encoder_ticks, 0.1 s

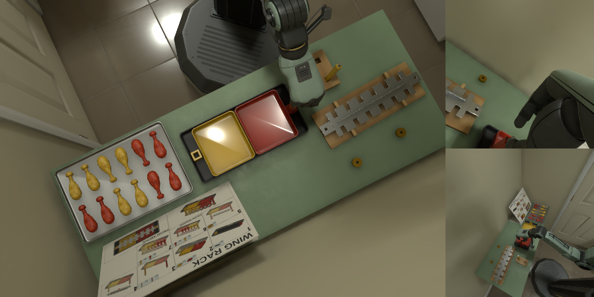R joints -40 -7 122 0 -75 0, 415 304 1029, 5 4 -100, 76 64 6, 10, tips 20 36 148, 21 76 149, 8 53 77, -14 51 69. Torso joints 834. Base. Camera 720 199 2028, -11 -5 -99, -31 95 -1
1595,1974,3434,2049,1196,2043,10,20,36,148,21,76,149,8,53,77,-14,51,69,834,0,0,2048

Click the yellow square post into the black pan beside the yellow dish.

1517,1978,3465,1999,1144,2113,23,20,27,148,20,86,149,8,52,83,-14,50,75,833,0,0,2048
